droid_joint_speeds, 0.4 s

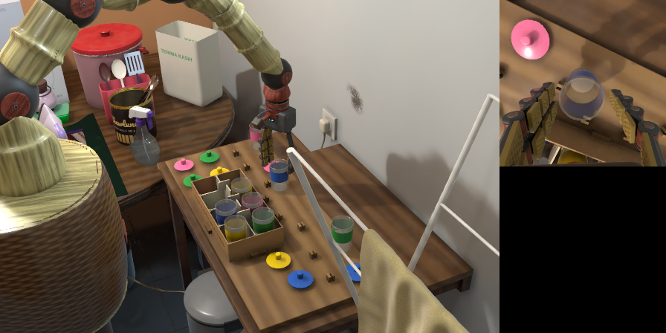R joints -24 49 33 63 0 35 -12, 650 275 113, 0 0 -100, 58 -81 0, 69. Torso joints 418. Base. Camera 253 -1132 1085, 18 81 -56, 97 -25 -5

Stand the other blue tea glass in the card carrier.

[0.00, 0.00, 0.00, 0.00, 0.00, 0.00, 0.00, 0.62, 0.000, 0.000, 0.000, 0.000]
